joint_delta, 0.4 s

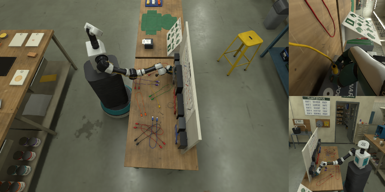R joints 49 6 55 38 -55 -100, 742 -230 56, 68 -20 -70, 29 96 1, 20, tips 16 22 125, 15 71 126, 6 43 71, -10 40 63, -21 39 57. Torso joints 324. Base. Camera 172 -1221 1562, 10 46 -88, 95 -30 -5

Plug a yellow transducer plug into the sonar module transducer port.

R499500506497496504499t497501500i500500500m500500503r500501503l500500502 B500500500
